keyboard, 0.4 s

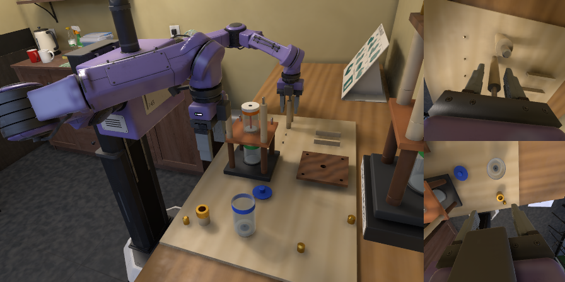R -35 362 559, 0 100 0, -39 0 -92, 70. L 257 528 1033, 0 100 0, 92 0 -39, 42. Base. Camera 627, -6 53 85, 99 10 0

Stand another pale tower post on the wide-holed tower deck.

L> a1 x40
